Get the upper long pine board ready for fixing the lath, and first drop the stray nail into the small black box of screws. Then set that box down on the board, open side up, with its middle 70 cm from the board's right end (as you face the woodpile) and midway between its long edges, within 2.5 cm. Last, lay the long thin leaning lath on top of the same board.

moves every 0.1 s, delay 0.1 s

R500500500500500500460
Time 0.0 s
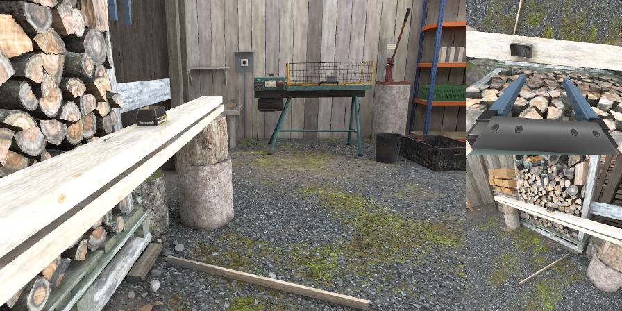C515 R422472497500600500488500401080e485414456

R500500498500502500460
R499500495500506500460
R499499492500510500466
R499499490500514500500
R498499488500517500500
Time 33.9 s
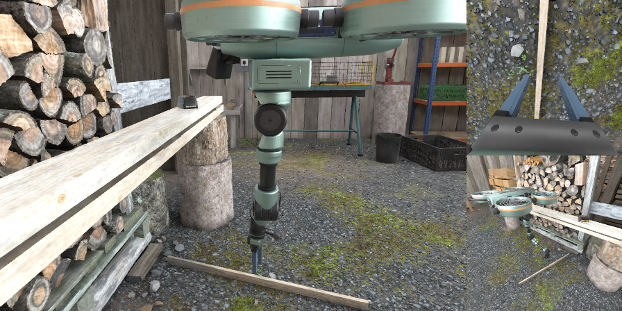C515 R523713569500600500460500408060e525616502

hold
hold
hold
R502511502500500500490e471497510
R502520506
R500524508
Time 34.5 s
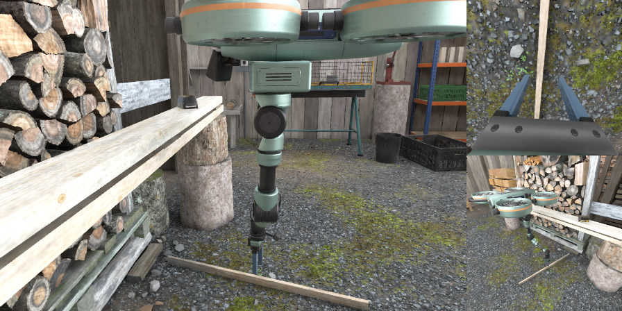C515 R523716570499600499460499408050e515614507

R501525506
R501521504
R500516502501500499500
R500514500
R500513500
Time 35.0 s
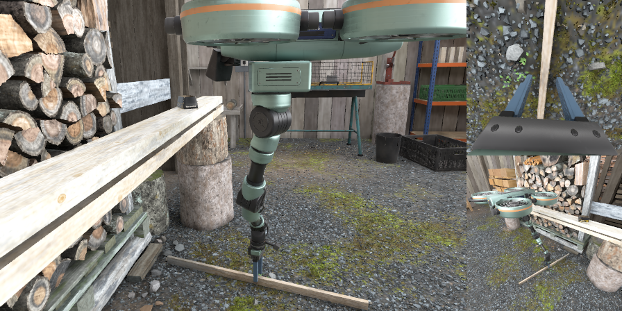C515 R523727572500600500460500408050e513610520

R500512500
R500510501
R500506501
hold
hold
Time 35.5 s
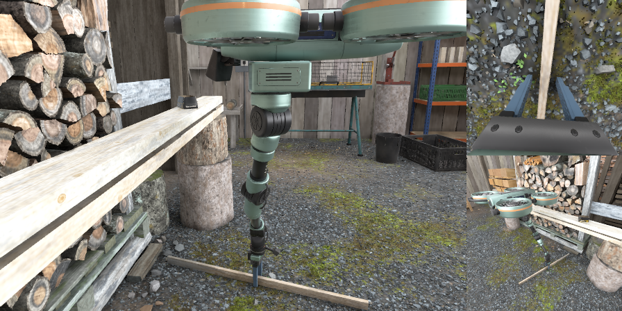C515 R523732572500600500460500408050e518608528

hold
R500500499500500500460
R500500500500500500460
R500500500500500500460
R500500500500500500472
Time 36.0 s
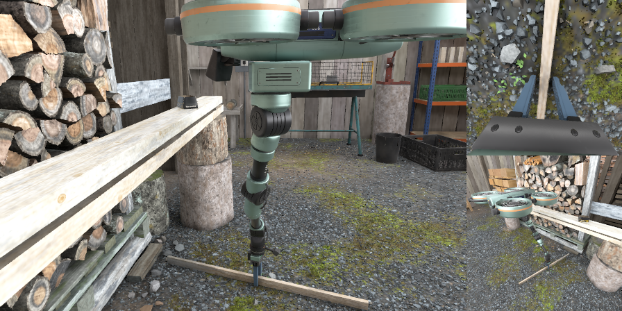C515 R523732572500600500460500408021e518608527

hold
hold
R498497498
R495490497
R490481498500502500500e488512465
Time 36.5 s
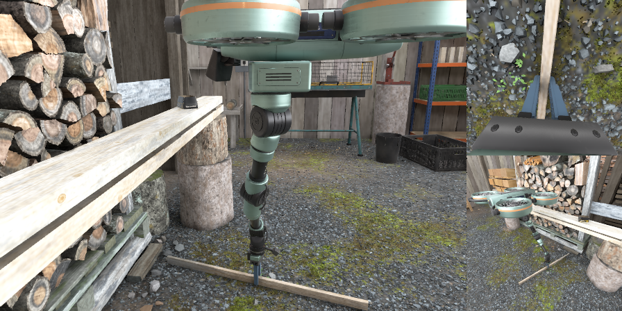C515 R522730571500600500460500408018e514610523

R483474497500506500500e498513459
R477473496500510500500e506511464
R476478496500514500500e508507475
R477485496500516501500e507504485
R479489496500517501500e505503490
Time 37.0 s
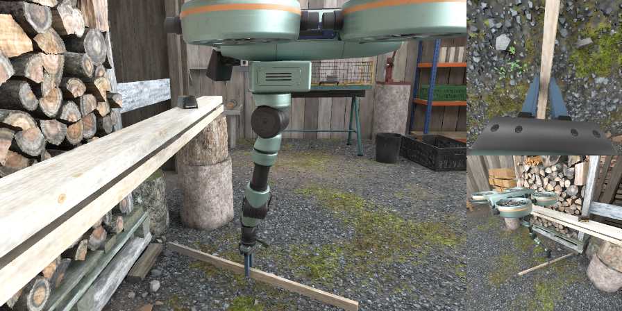C515 R511718569500600500441500419018e516614506

R481492496500517500500e503502493
R481494495500519500500
R481494495500519501500
R481494496499520500500
R481495496499521500500
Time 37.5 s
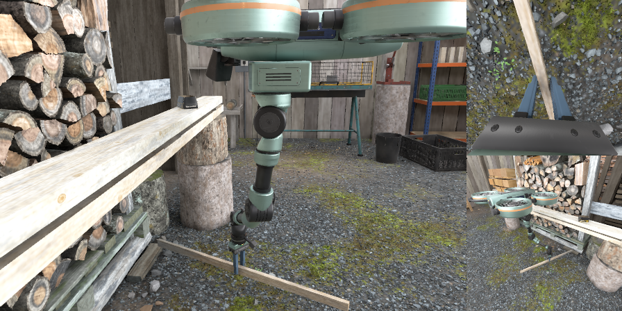C515 R501715567501600500419501441027e517615503

R480495496500521501500
R481494495500521501500
R481494495499522501500
R480494495499523500500
R479495495499524500500
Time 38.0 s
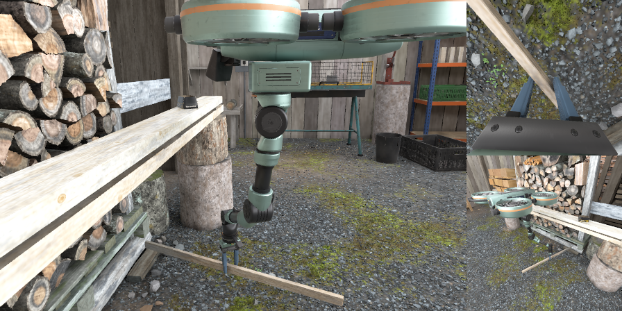C515 R492712565501600502406501467042e517615502

R478494494498525501500
R482494496499525501500
R484495497499523501500
R486496497499519500500
R489496498500512500500
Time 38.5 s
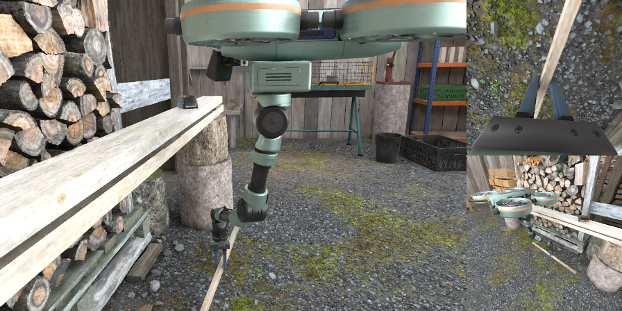C515 R482710563500600500400500503024e512615501

R493497498500506500500
R496498499500503500500
hold
R499499500500500500500
hold
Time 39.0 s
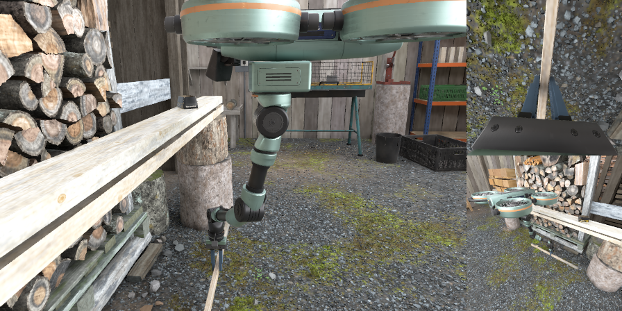C515 R479709562500600500401500513018e510614501

hold
R500498500
R500495500e498496499
R500491500e498491499
R500487500e499486500
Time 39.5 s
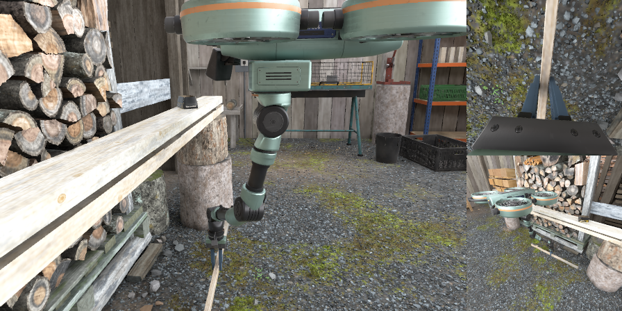C515 R479707562500600500401500512018e510612501

R501483500e500482500
R501479500e501480500
R500475500e503480499
R500473500e504481499
R500476500e502480499
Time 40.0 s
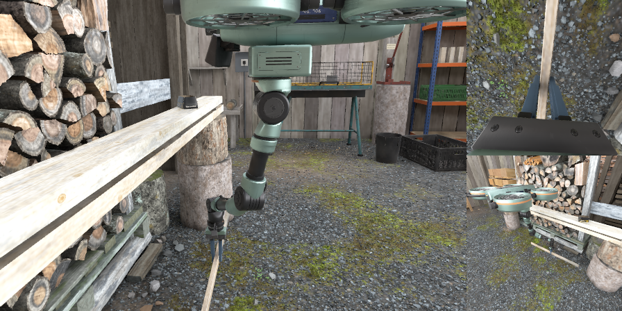C515 R479697562500600500401500512018e510604501

R500479500e500479500
R500480500e499479500
R500479500e500480500
R500480500e500480500
R500479500e500480500
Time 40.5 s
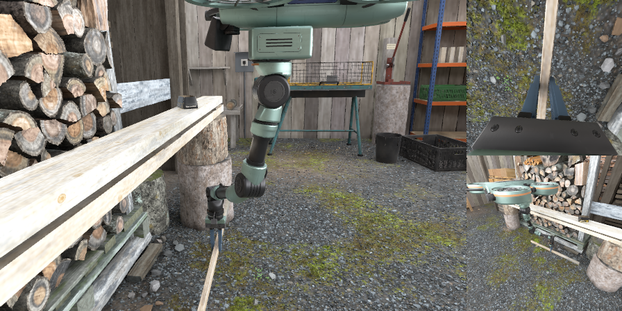C515 R480685562500600500401500512018e511593500

R500480500e499480500
R500480500e499480500
R500479500e500480500
R499479500e500480500
R500479500e501480500
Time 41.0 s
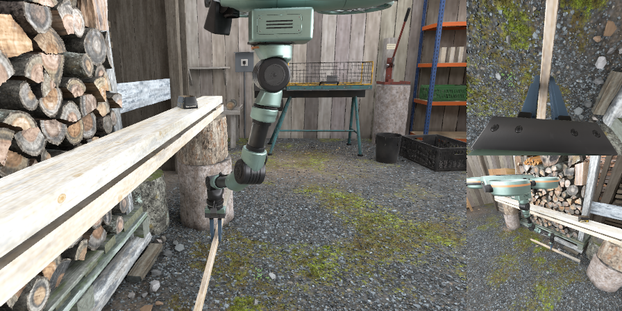C515 R479673562500600500401500512018e511580500

R500480500e500480500
R500479500e500480500
R500479500e500480500
R500479500e500480500
R500480500e500480500
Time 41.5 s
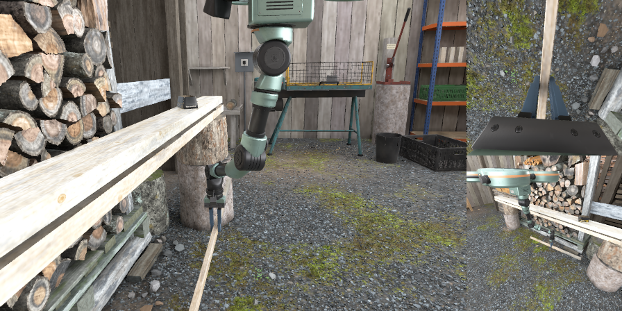C515 R479663562500600500401500512018e511571500

R500480500e500480500
R500480500e499480500
R500479500e500480500
R500480500e500480500
R500480500e500480500
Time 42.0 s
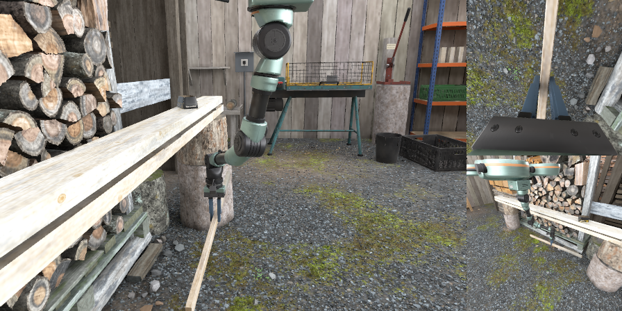C515 R480651562500600500401500512018e511558500

R500482500e498479500
R500485500e495478501
R500490500e496485501
R500494500e499494500
hold
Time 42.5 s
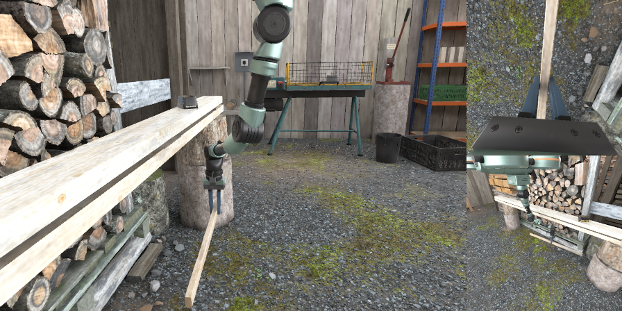C515 R480645562500600500401500512018e509549501

hold
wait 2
R500498500
R500494500e500495500
R499490500e500490500
R499486500e500485500
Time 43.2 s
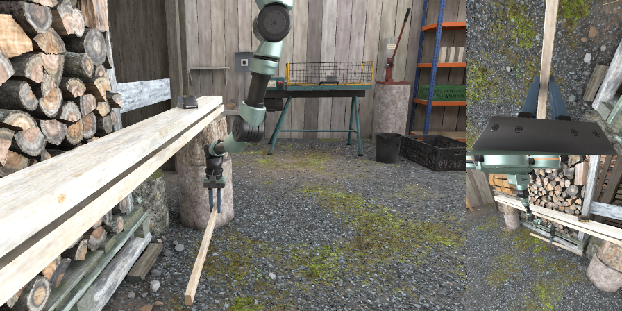C515 R480643562500600500401500512018e510548501

R500481500e500482500
R500477500e502480499
R500474500e504481498
R500475500e504481498
R500478500e501480499
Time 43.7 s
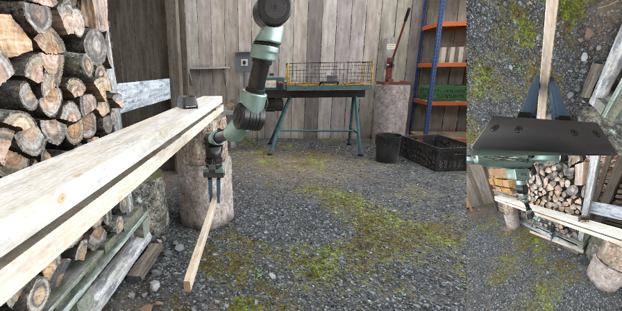C515 R479631562500600500401500512018e510539501

R500480499e500480500
R500480500e500480500
R500479500e501480500
R500479500e500480500
R500479500e500480500
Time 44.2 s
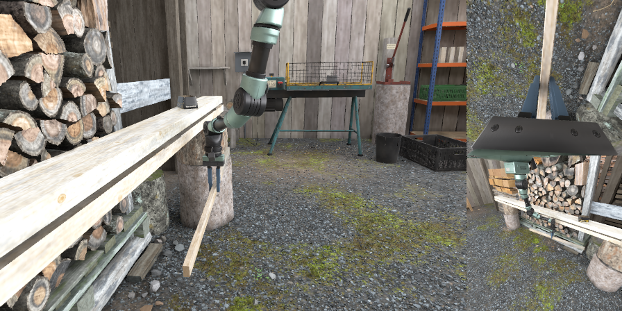C515 R479620562500600500401500512018e511528500

R500480500e499480500
R500480500e499480500
R500479500e500480500
R500479500e500480500
R500479500e501480500
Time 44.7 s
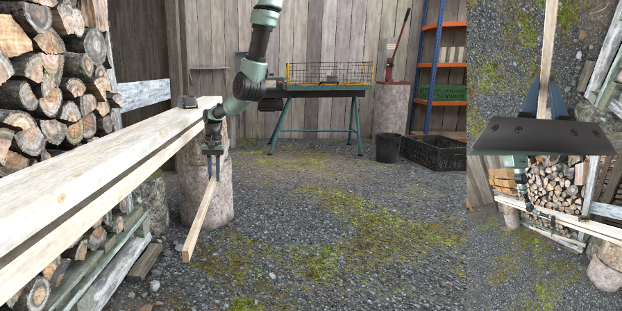C515 R479608562500600500401500512018e511515500

R500480500e500480500
R500479500e500480500
R500480500e499480500
R500480500e500480500
R500479500e501480500
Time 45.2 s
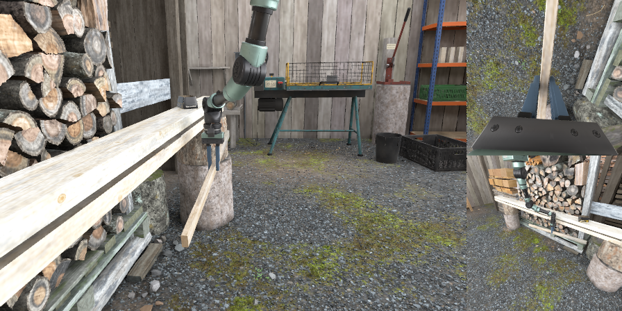C515 R479598562500600500401500512018e511506500

R500479500e500480500
R500480500e499480500
R500479500e500480499
R500479500e500480500
R500480500e500480500
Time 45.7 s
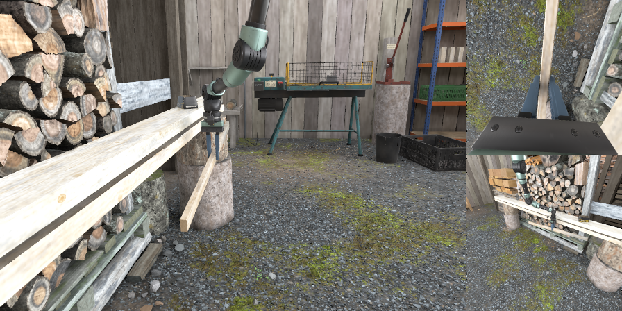C515 R479586562500600500401500512018e511493500

R500482500e498480500
R500485500e496480501
R500489500e497484501
Re498492501
hold
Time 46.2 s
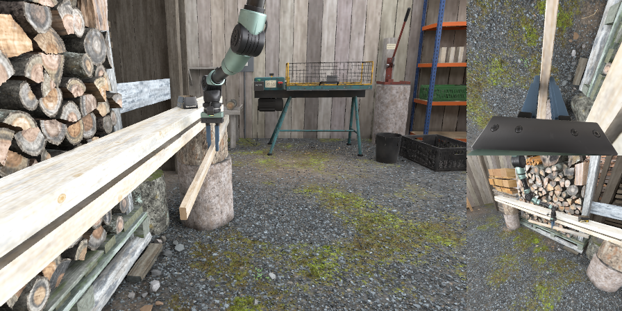C515 R479579562500600500401500512018e510484501

hold
hold
R500498500
R500496500
R500491500e500492500
R500484500e499484500
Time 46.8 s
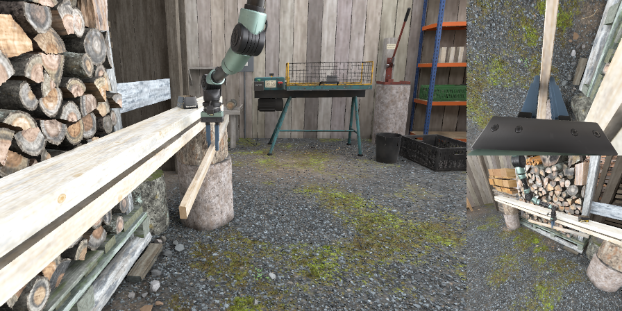C515 R479579562500600500401500512018e510484501

R500478500e501480499
R500474500e505481498
R500475500e503481499
R500479500e501480499
R500481499e500480500
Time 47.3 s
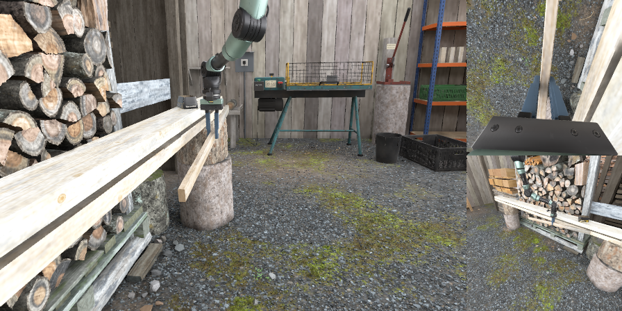C515 R479565562500600500401500512018e511472500

R500479500e501480500
R500479500e500480500
R500479500e500480500
R500479500e500480500
R500480500e499480500
